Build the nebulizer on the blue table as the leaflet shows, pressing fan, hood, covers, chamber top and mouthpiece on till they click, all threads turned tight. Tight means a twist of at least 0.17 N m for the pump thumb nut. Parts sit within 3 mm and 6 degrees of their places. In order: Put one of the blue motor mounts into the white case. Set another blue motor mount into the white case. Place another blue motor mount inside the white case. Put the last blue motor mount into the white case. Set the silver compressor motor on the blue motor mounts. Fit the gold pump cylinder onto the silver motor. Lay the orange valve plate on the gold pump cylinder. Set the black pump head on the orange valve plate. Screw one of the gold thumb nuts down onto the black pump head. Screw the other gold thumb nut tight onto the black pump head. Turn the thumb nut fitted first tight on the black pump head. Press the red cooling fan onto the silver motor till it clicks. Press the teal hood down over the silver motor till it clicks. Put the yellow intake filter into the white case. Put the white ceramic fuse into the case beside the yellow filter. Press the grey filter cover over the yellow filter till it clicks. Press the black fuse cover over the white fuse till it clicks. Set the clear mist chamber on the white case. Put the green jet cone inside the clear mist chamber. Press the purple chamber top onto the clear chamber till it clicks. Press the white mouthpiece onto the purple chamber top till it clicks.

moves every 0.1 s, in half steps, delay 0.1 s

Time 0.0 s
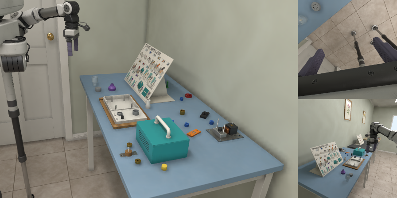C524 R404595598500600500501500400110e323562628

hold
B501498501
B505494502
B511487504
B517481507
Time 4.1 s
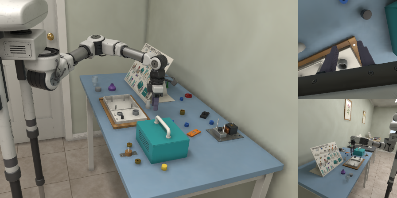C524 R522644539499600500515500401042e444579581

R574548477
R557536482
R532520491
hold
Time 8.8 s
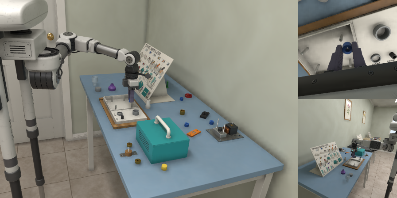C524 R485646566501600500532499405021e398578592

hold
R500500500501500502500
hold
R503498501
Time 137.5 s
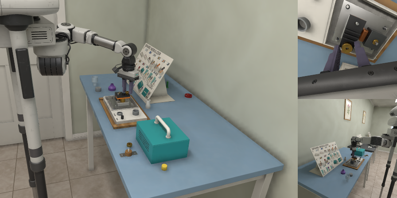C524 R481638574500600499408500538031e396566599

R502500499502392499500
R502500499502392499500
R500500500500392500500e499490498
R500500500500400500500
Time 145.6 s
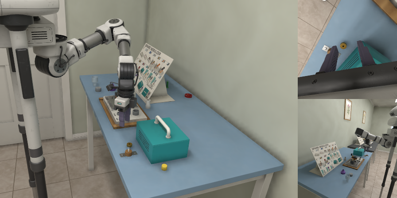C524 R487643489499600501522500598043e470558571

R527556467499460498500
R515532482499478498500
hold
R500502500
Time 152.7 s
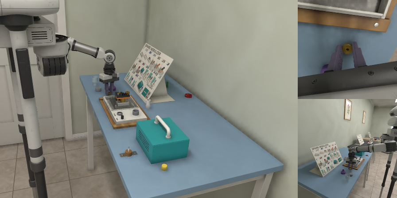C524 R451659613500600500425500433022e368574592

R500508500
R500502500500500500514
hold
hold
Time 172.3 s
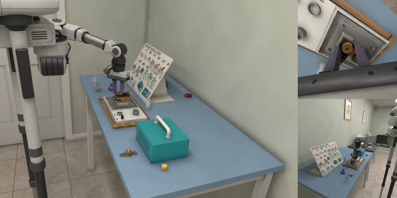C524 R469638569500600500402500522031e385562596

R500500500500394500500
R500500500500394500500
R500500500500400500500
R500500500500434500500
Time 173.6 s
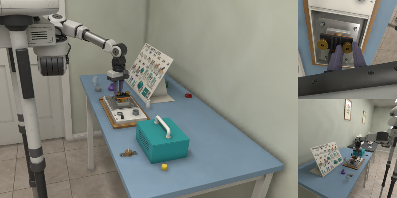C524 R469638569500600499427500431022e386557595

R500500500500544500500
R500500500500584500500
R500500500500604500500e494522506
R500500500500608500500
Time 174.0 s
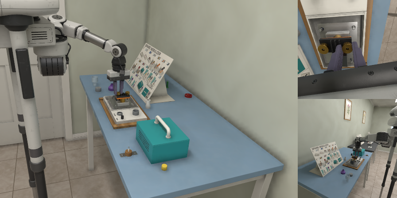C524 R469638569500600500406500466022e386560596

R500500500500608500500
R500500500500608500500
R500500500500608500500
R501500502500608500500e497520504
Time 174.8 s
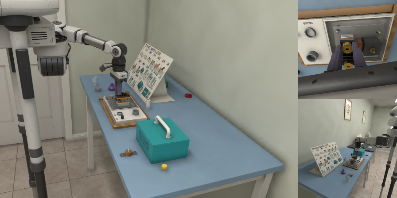C524 R469638569500600499465501594022e385567597

R501500502500608500500
R501500502500608500500
R501500502500608500500e499518503
R501500502500608500500
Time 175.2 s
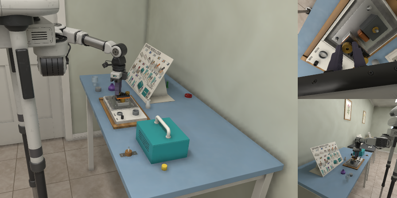C524 R469638569500600499542500591022e384570598

R501500502500608500500
R501500502500608500500
R501500502500608500500
R503500501500608500500
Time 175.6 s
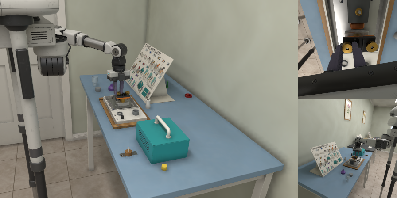C524 R469638569500600499594500534022e384572598

R502498499500608500500
R500498500500608500500
R500498500500608500500
R500498500500608500500e503512501
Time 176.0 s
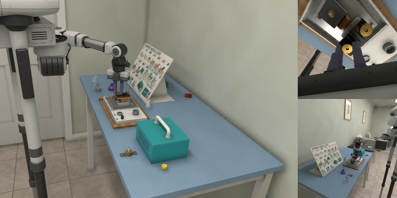C524 R469638569500600499591500458022e384574598

R500498500500608500500
R500498500500608500500
R500498500500608500500
R500498500500600500510
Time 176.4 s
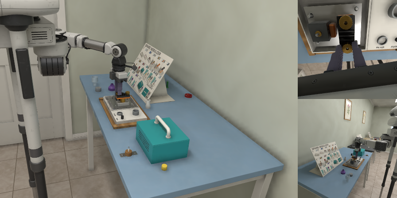C524 R469638569500600499534499406022e384576598

R500498500500564500509
hold
R499500498500504500500
hold
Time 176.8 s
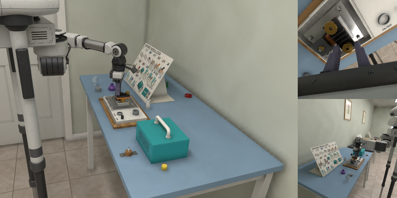C524 R470638569500600500497500400031e384576598

hold
R500500500
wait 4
R500500500500456500500
R500500500500412500500e500500500
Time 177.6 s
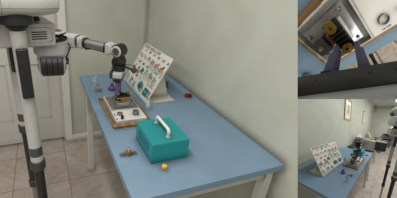C524 R469638569500600500499500400031e384576598

R501500502500394500500
R501500502500394500500
R500500500500392500500
R500500500500392500500
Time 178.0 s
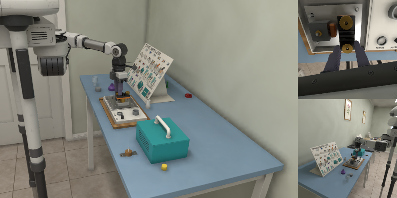C524 R470638569500600500569500427031e385575598

R500500500500392500500
R500500500500392500500
R500500500500392500500e500498500
R500500500500392500500
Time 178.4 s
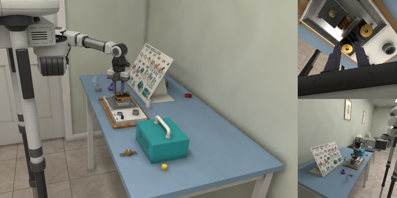C524 R470638569500600500600500498031e385573598

R500500500500392500500
R498500501500392500500
R500500500502392499500
R500500500502392499500
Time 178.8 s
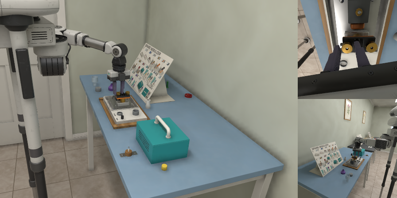C524 R469638569500600500572501569031e385570598

R500500500499394498500
R498500501499392498500
R498500501500392500500
R500498500500392500500e503490498
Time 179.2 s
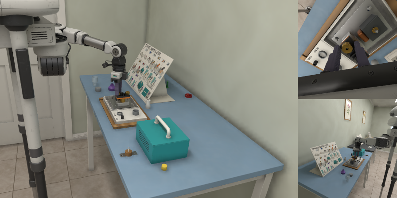C524 R469638569500600500502500600031e385567597

R502498499500392500500
R499500498500392500500
R499500498500392500500
R500500500500392500500
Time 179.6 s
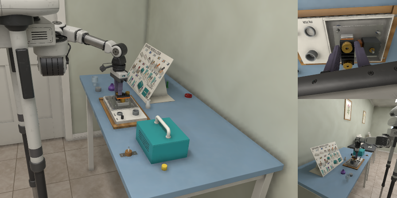C524 R469638569500600500431500572031e385564597

R500500500502394499500e499488498
R500500500502394499500
R500500500500392500500
R500500500500392500500
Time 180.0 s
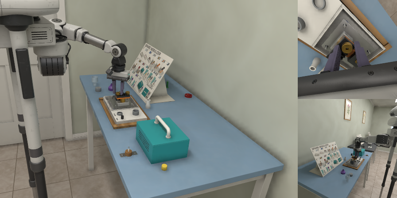C524 R469638569500600500400500503031e385561596

R502500499500392500500
R502500499500400500500
R500500500500436500500
R500500500499474498500
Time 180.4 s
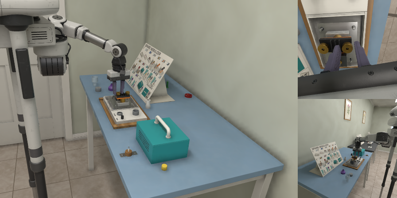C524 R469638569500600500424500435031e386557595

hold
R500500500500500500469
hold
hold
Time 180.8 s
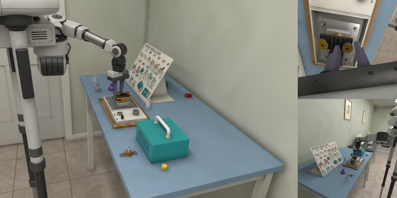C524 R469638569500600500427500431031e386557595

hold
R498500501500508500500
R498500501500544500500
R498500501500584500500e497520504
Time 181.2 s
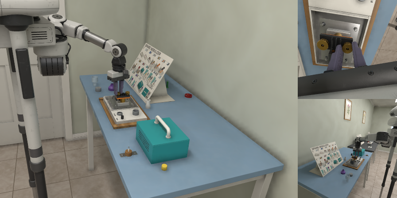C524 R469638569500600500424500435022e386558595

R500500500500604500500
R500500500500608500500
R501500502500608500500
R501500502500608500500
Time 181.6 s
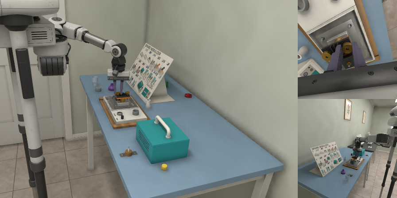C524 R469638569500600500400500504022e385562596

R501500502500608500500e497518504
R501500502500608500500
R501500502500608500500
R501500502500608500500
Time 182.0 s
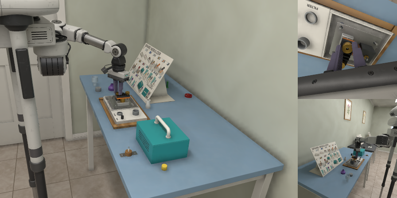C524 R469638569500600499432501574022e385565597

R501500502502608499500e501518502
R501500502502606499500
R503500501500608500500
R503500501500608500500
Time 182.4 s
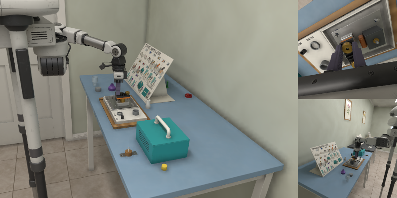C524 R469638569500600499504501600022e384569597

R503500501500608500500
R501500502500608500500
R503500501500608500500
R502500499500608500500e499514503
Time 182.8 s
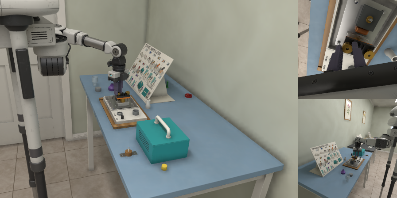C524 R469638569500600499574500568022e385571598

R500500500500608500500
R500500500500608500500
R500500500500608500500
R500500500500608500500
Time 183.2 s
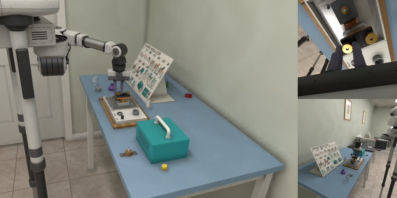C524 R470638569500600500600500496022e385573598

R499500498500608500500
R499500498500608500500e503516501
R499498498500608500500
R499498498500608500500
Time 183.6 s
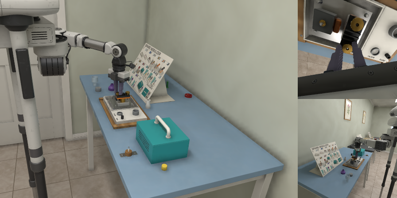C524 R470638569500600500568500426022e385576598

R500498500500608500500
R500498500500600500510
R500498500500564500509
hold
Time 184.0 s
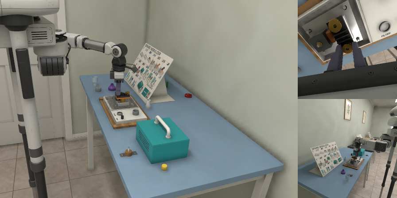C524 R470638569500600500501500400022e385577598

R500500500500504500500
hold
hold
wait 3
R500500500500456500500
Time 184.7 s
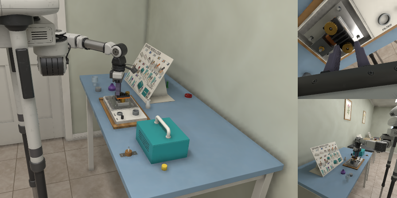C524 R470638569500600500497500400031e385577598

R500500500500412500500
R500500500500394500500
R500500500500394500500e500498500
R500500500500392500500
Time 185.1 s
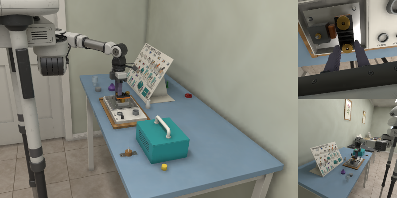C524 R470638569500600500561500421031e385575598

R501500502500392500500
R501500502500392500500
R500500500500392500500
R500500500500392500500
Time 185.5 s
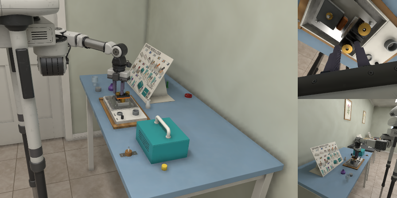C524 R470638569500600500599500488031e385573598

R498498501500392500500
R498498501500392500500
R500500500500392500500e496496500
R500502500502392499500
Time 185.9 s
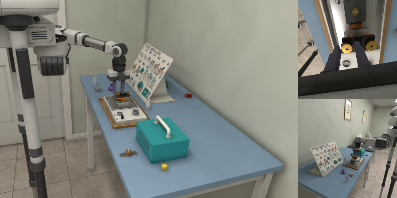C524 R469638569500600500579501562031e385571598

R500500500502392499500
R499500498500392500500
R499500498499392498500
R500500500499394498500
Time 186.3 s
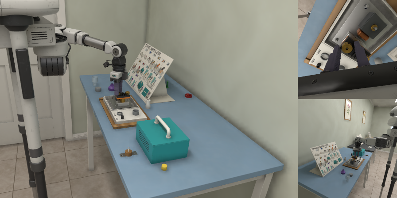C524 R469638569500600500512500599031e385568598

R500500500500394500500
R500500500500392500500e503490498
R500500500500392500500
R500500500500392500500
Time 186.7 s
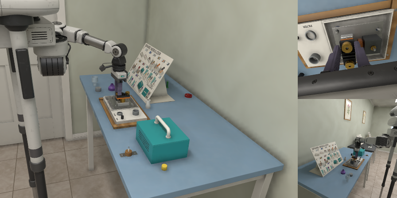C524 R469638569500600500439500579031e385566597

R500500500500392500500
R500500500500392500500
R500500500500392500500e499488498
R500498500500392500500
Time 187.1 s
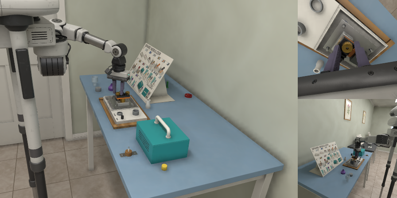C524 R469638569500600499401500512031e385562596

R500500500502392499500
R500500500500392500500
R501500497500400500500
R500500500500436500500
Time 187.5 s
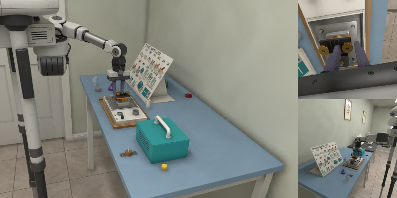C524 R469638569500600500420500440031e386558596

R500500500500476500500
hold
R500500500500500500469
hold
hold
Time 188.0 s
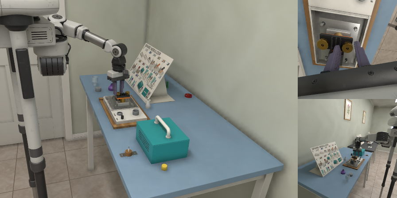C524 R469638569500600500427500431030e386558595

hold
R500500500500508500500
R500500500500544500500e497514504
R500500500500584500500
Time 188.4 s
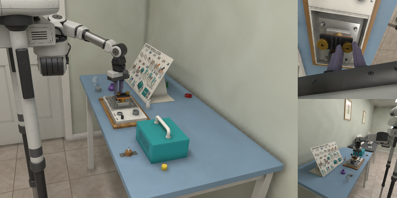C524 R469638569500600500423500436022e386559596

R500500500500604500500
R500500500500606500500
R498500501500608500500
R498500501500608500500e495520503
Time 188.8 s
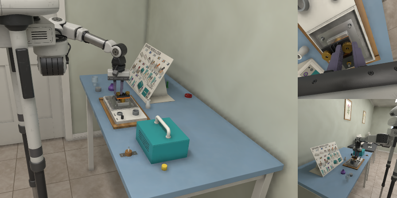C524 R469638569500600500400500504022e385562596

R500500500501608502500
R500500500501608502500
R501500502500608500500
R501500502500608500500
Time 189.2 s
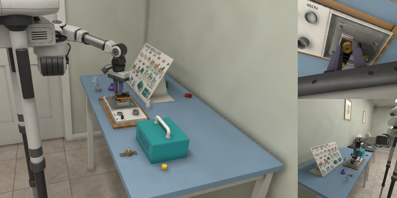C524 R469638569500600500432500574022e385565597

R501500502500608500500e499520503
R501500502500608500500
R501500502500608500500
R501500502500608500500
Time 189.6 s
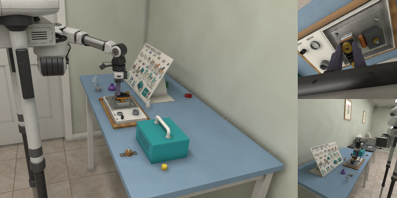C524 R469638569500600500504500600022e384569597

R501500502500608500500
R501500502500608500500
R501500502500608500500
R503500501501608502500
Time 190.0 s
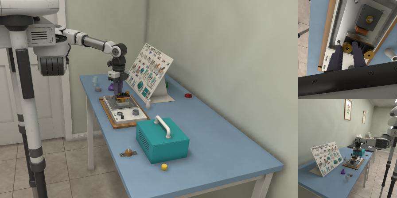C524 R469638569500600499574500568022e384571598

R503500501501608502500e506514503
R501500502500608500500
R500500500500608500500
R500500500500608500500
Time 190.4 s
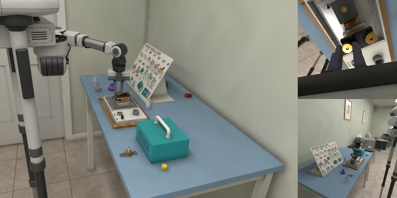C524 R469638569500600500600500496022e384574598

R502498499500608500500
R500498500500608500500
R500500500500608500500
R500500500500608500500
